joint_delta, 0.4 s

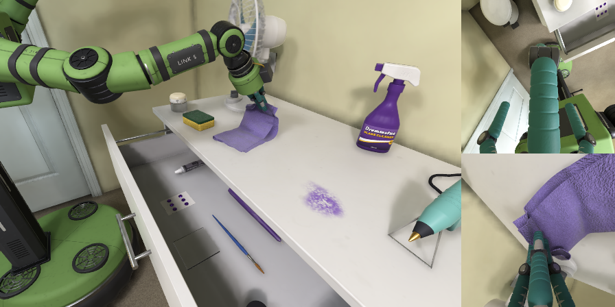R joints 76 49 -45 46 70 -70 73, 684 -492 293, 62 6 -78, -78 -7 -62, 5. L joints 138 -10 -109 34 140 -115 47, 452 -30 561, 0 0 -100, 0 -100 0, 102. Torso joints 597. Camera 240 -963 515, 49 70 -52, 83 -56 3

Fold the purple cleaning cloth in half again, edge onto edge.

R498488503478502515479496 L499500500499500500499500
